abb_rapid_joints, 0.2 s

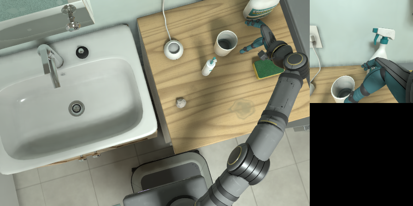R joints 54 58 13 46 42 55 -25, 577 -350 998, 32 56 -76, 87 -49 0, 81, tips 13 -10 103, 18 89 104, 3 90 105. Torso joints 535. Camera 308 26 2039, 13 -3 -99, -27 -96 -1
MoveAbsJ [54.4,57.7,13.1,46.2,41.8,55.3,-24.8], vmax, fine, tool0;
g_MoveTo 80.6;
Set_thumb [12.6,-10.4,103.3];
Set_index [17.8,89.0,104.3];
Set_middle [3.4,89.7,105.3];
Set_torso [535.1];

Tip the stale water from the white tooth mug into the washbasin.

MoveAbsJ [54.6,60.3,12.7,42.0,40.9,58.4,-25.0], vmax, fine, tool0;
Set_thumb [12.6,-10.3,103.3];
Set_middle [3.4,89.6,105.3];
